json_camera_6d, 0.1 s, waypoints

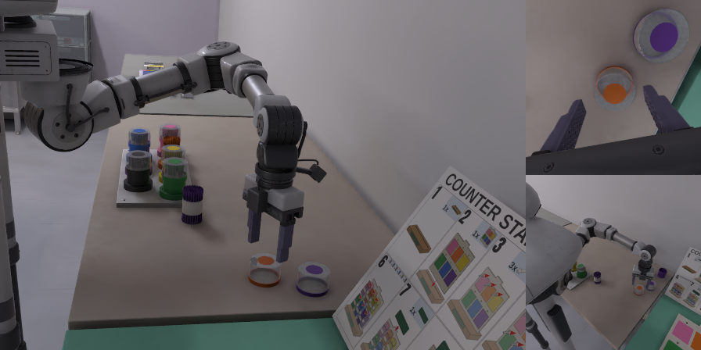R 9 126 1002, -9 93 36, 61 33 -72, 72. Base. Camera 544, 8 -93 -36
{"arm": {"position": [0.009, 0.126, 1.002], "rotation": [0.784, -0.155, 0.601, 0.615, 0.332, -0.716], "gripper": 0.072}, "base": [0.000, 0.000, 0.000]}

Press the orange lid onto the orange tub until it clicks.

{"arm": {"position": [0.009, 0.128, 1.002], "rotation": [0.786, -0.154, 0.599, 0.612, 0.329, -0.719], "gripper": 0.072}, "base": [0.000, 0.000, 0.000]}
